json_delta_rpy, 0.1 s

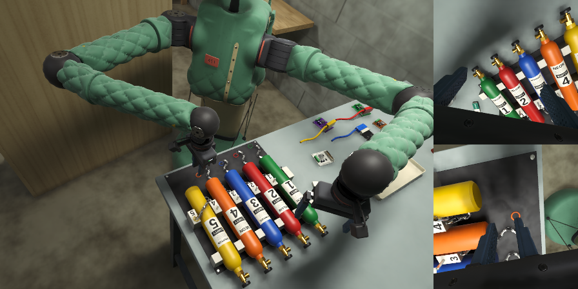R 681 69 80, 1 0 -100, -66 -75 -1, 27. L 826 426 222, 0 0 -100, 0 -100 0, 110. Camera 1208 184 832, -65 -8 -76, -26 96 12

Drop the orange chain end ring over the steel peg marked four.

{"right": {"position": {"x": -4.4, "y": -1.1, "z": -2.3}, "rotation": {"roll": 0.0, "pitch": 0.0, "yaw": 0.2}}, "left": {"position": {"x": 0.0, "y": 0.1, "z": 0.0}}}
